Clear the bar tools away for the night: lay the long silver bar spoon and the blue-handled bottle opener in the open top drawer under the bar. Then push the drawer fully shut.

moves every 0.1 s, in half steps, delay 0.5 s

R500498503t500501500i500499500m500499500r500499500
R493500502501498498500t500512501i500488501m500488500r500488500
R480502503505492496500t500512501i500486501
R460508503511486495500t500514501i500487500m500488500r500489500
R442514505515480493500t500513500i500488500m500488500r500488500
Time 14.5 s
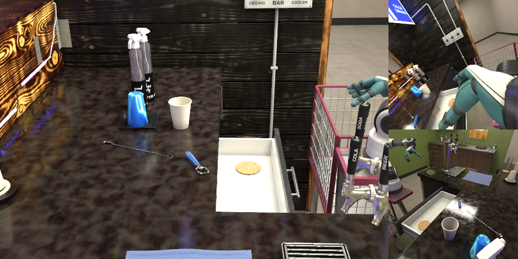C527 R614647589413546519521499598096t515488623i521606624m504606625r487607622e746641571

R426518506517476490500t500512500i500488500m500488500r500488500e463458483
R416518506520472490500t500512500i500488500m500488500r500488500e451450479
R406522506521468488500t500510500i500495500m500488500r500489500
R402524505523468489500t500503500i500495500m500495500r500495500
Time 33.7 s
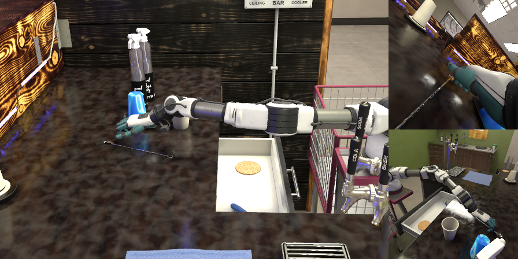C527 R436713652468593520407466511000t564595579i523580605m504584611r487578606e563668598

R499514494
R494502481500498500500
R488498472500496500500
R484498464500496500500e498520503
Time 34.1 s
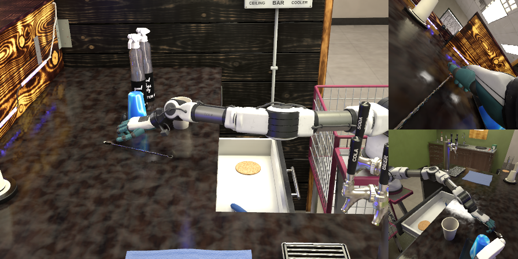C527 R436717653470591527407466512000t564595579i523580605m504584611r487578606e564671596

R480498453500494500500m501500500e498522503
R478498445500492500500e498518503
R480496439500492500500e499516502
R485496439500492500500
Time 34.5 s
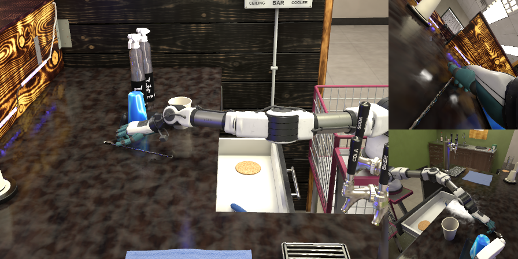C527 R435719650470591528407466511000t564595579i523580605m504584611r487578606e563673595

R489498440499492502500
R495498439499492502500
R498496434500490500500
R503496438500492500500m500499500
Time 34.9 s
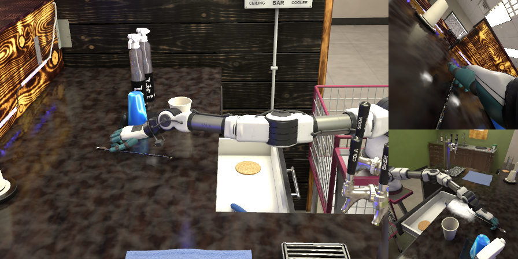C527 R430719638469591527406466507000t564595579i523580604m505584611r487578606e563676595

R509496437498492499500
R513496438498492499500
R518496439500492500500m499500500
R522498439500492500500
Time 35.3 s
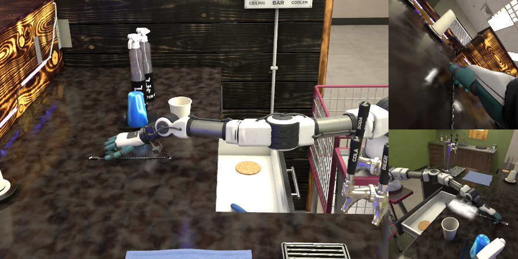C527 R428719625467591525406466501000t564595579i523580604m505584611r487578606e564677592

R527496443500492500500
R530496442500492500500
R534496443500492500500m501499500e528494448
R538496451500494500500m501500500
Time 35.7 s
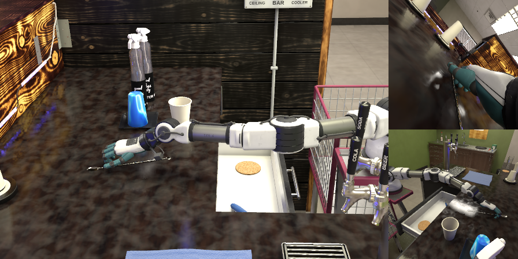C527 R430719611466591522406466496000t564595579i523580604m505584611r487578606e567676584

R543496452500494500500
R545496451500492500500
R547496455500492500500
R550496462500494500500
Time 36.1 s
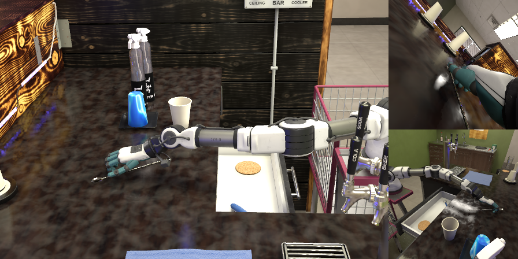C527 R435719598464591520407466490000t564595579i523580604m504584611r487578606e573673574

R555496461498494499500e541492451
R558496465500494497500
R557498472501496498500
R560496475500496500500
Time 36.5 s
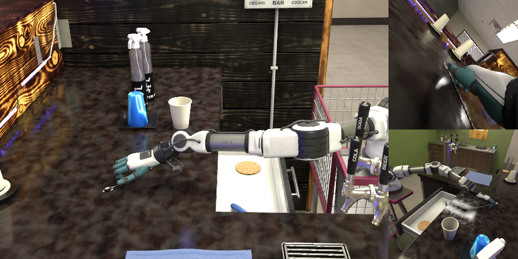C527 R444719588463591519407465485000t564595579i523580604m505584611r487578606e580669562

R554496480500496500500e541498461
R548496485500496500500e535502469
R539498491e527500477
R530494492500498500500e519496484
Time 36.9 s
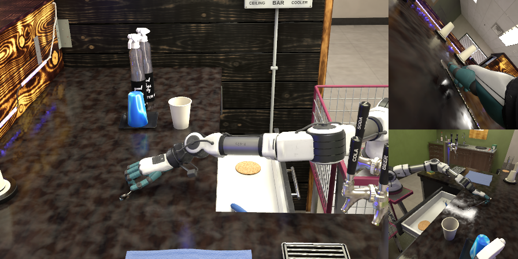C527 R455719580463591517408466482000t564595579i523580604m505584611r487578606e590667552

R514480498e508488496
R502466504500500497500e497476508
R498458513493506492500e489458519
R496458519485514489500
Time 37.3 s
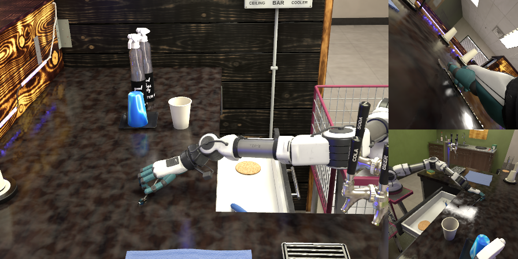C527 R465719576462591516409465479000t564595579i523580604m505584611r487578606e598666545

R496458526478518486500
R497460528475520484500
R499462532476522482500
R499462532476522482500
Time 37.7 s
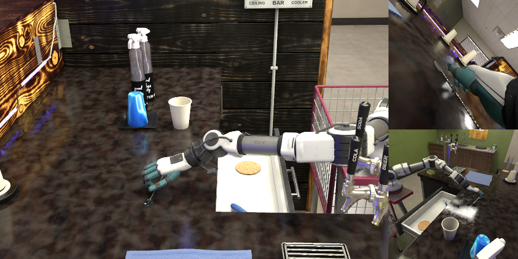C527 R466714577464592515408467480000t564595579i523580604m505584611r487578606e599661545

R500466530476520482500
R500468527479520485500
R500476520484514488500
R499482514489510492500
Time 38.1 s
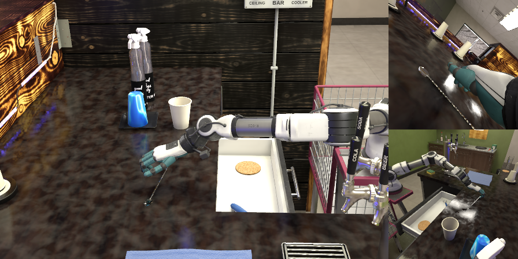C527 R466707582476597503403476499000t564595579i523580604m505584611r487578606e595650553

R501488508
hold
hold
hold
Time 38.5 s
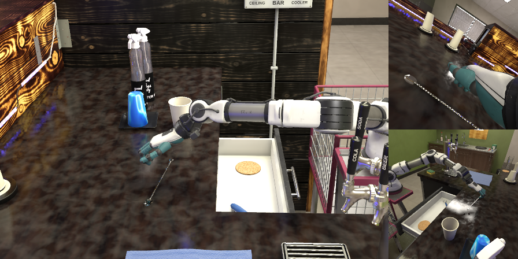C527 R466701586486599491402488515000t564595579i523580604m505584611r487578606e591646559

Rt503498502i500501503m500499500
Rt512480514i498506512m500491497r500495499
Rt506449532i495515518m500474487r501480491
Rt479422541i494518515m500467477r502468476
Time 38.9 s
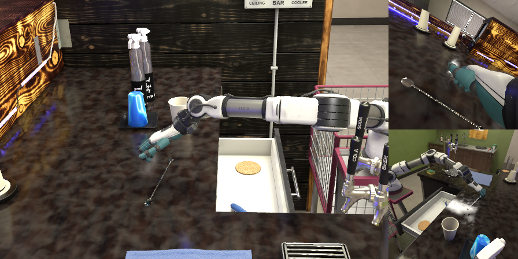C527 R466700587488599489402490518000t564595579i523580604m505584611r487578606e590646560

R502496501t443417528i495513506m501471473r503471466
Rt451443511m501486480r502484473
Rt467470498i498504499
Rt487489497m500499494r500498495
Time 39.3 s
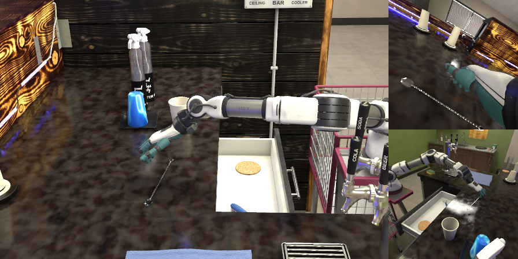C527 R466700587488599489402490518000t575573596i521589618m505572606r487570603e590646560

hold
hold
Rr500500499
hold
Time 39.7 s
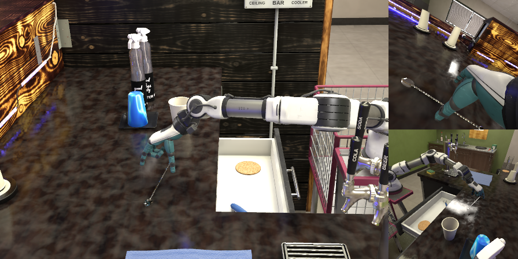C527 R466700587488599489402490518067t521492624i516603624m506544578r490541568e590646560

hold
hold
hold
R503500500499500502500t500512502i500483500
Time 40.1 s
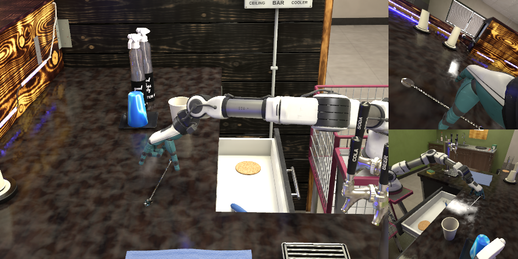C527 R466700587488599489402490518072t515488623i515605624m506544575r490540567e590646560

R502504497i500482498
R501506496497502500500t500512501i500485493
R501506496t500509496i501487484
R501506496t500509491i501489486
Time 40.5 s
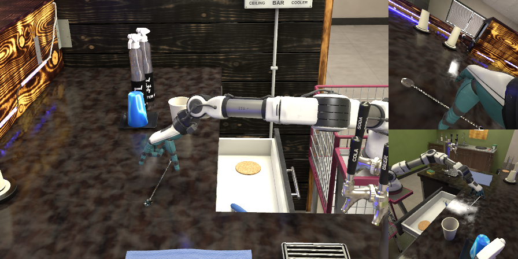C527 R466700587488599489402490518072t515487623i515605624m506544575r490540566e590646560

R502504494t500511484i501491492
R502506494500502500500t501510485i501491498
R500508493t501511491i501495500
R500512490499502502500t501510497i500495500
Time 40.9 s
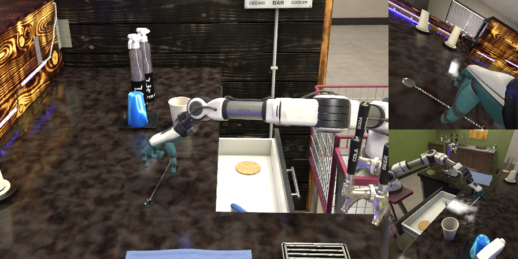C527 R465702586487598488402490519044t515503624i515581616m506544575r490540566e590646560

R501512491497502500500t501511499i500495500
R503512490497502500500t500503499i501494498m500500499r500500499
R500512490499502502500t500499500i500498500r501500500
R501512488499502502500t501500500
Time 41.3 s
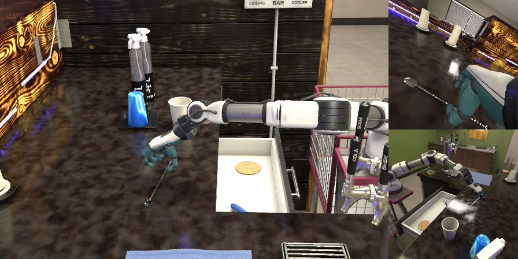C527 R465705584487598488402490519024t516517607i517570608m506544575r490540566e590648559

R501510491t501503500m500500501r500500501
R500506493497502500500t500504500i500499500
R501506496t500508497i501491496m500500499r500500498
R501506496500502500500t500502500i500499500m500501500r500500499
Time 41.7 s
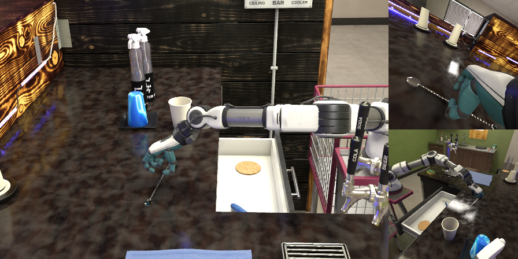C527 R465708581487598487403489521015t517525606i518565607m506543574r490540566e590650557

R502506494500502500500
R502504494m500500501r500500501e499516494
R502502497i500502500
R501500498t500499500i500501500
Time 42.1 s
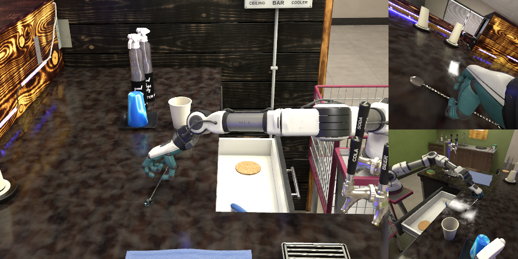C527 R464710580486598486403490522009t517529606i518563607m506543574r490540566e590651557

hold
hold
hold
R502498501
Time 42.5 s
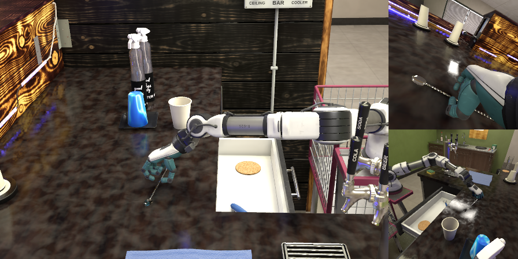C527 R464712578486598486403490523010t517529606i518565608m506544574r490540566e590654556

R499502502
R497504500499502502500
R496506502
R498506499
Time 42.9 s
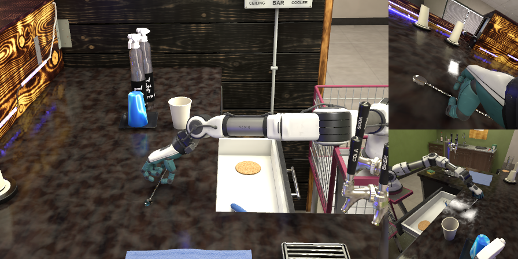C527 R464712578486598486403490523011t517529606i518565608m506543574r490540566e590654556

R499508502
R500506500
R500508500
R501508498
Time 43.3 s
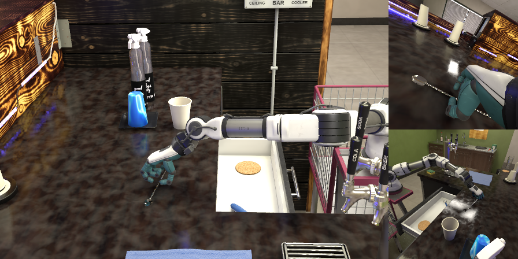C527 R463714578485598486404489524011t517529606i518565608m506543574r490540566e590655556

R500508500
R503494502
R503494502
hold
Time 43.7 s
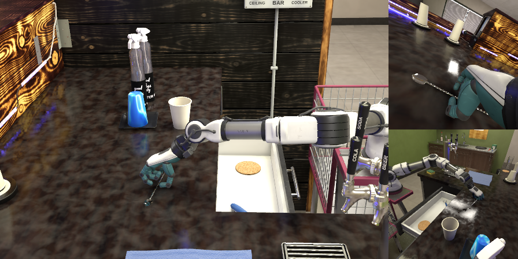C527 R463716578485598486404489524011t517529606i518565608m506543574r490540566e589656556

hold
hold
hold
Rt500505500i500495500
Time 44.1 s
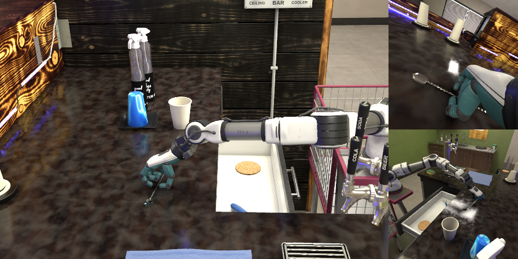C527 R463716578486598486404489524010t517529606i518565608m506543574r490540566e589656556

hold
Ri501495500
Ri501495500
Rt500501500i501495500
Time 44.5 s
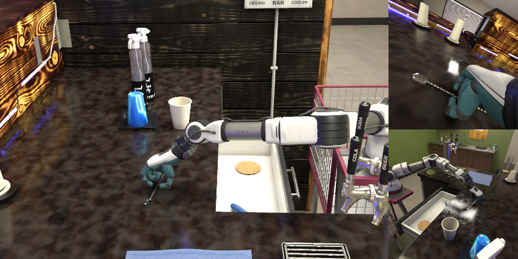C527 R463716577485598486404489524010t517529606i518565608m506543574r490540566e589656556

Rt500502500i500495500
Rt500503500i500495500
Rt500503500i500495499
Rt500503500
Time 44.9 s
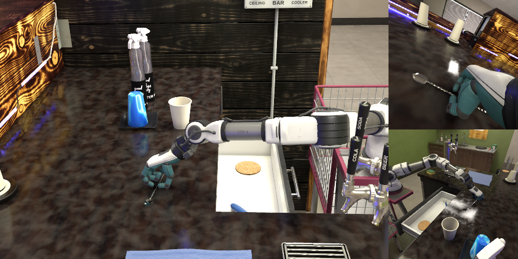C527 R463716577485598486404489524002t517534606i519559608m506543574r490540566e589656556

Rt500503500
R502492501t500499500i500499500
R502484501t501501498i501497498m500500499r500500499
R505470504t501503497i501495497m500500497r500500497
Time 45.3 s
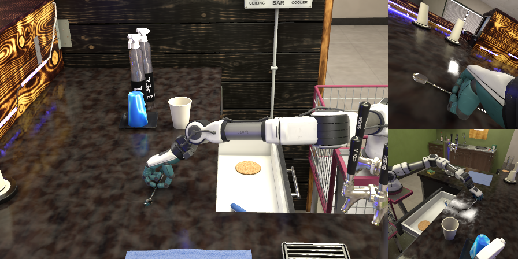C527 R463716577485598486404489524000t517537606i519553608m506543574r490540566e589656556

R508456506t500505497i501494497m500500497
R515450511501494506500m500500497r500500497
R523450517504486515500m500500497r500500497
R529452521506482522500t501506497m500500497r500500497
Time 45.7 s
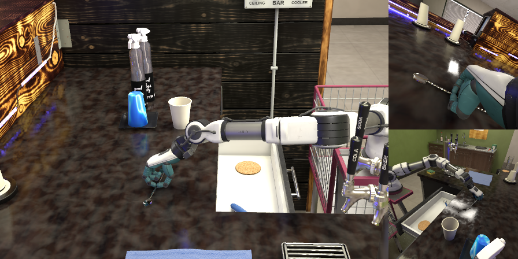C527 R463715577485598486404489524000t518537606i519552608m506543574r490540566e589656556

R533458522508482523500m500500497r500500497e533460489
R531466522505486521500
R524474518504488515500m500500497r500501497
R513482512503492510500
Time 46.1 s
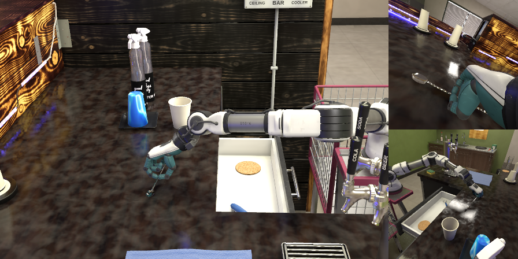C527 R465706579481597486403484519000t518536606i519551608m506543570r490540562e593648556

R506490505
R503496502m500501498r500501499
hold
hold
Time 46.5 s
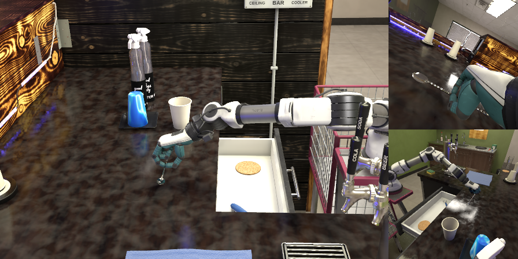C527 R470700583469594487405469508000t518536606i519551608m506543566r490541558e599641553

R516496512
R531496525500496497500
R553496543499494494500
R566498558500492493500e511472508
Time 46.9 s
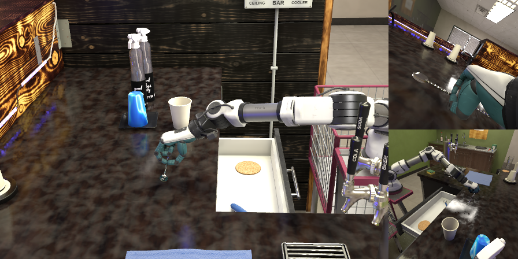C527 R471699584467594487406468506000t518536606i519551608m506544563r490542556e599641553

R584498568499490492500e513468509
R589496572500488490500e510464517
R589498575500488490500e506460522
R592498577501488488500e504460528
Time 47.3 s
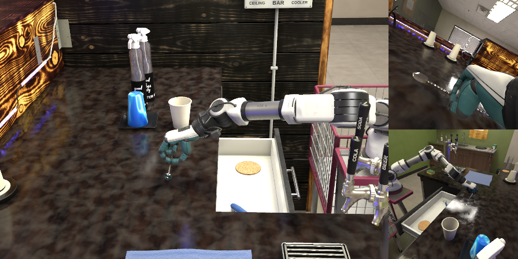C527 R476699588469594487405470504000t518536606i519551608m506544563r490542556e601638554

R591498576499488487500e499460532
R589498575498490489500e497464535
R592498577498490489500e495464538
R590502573499488487500e491468540
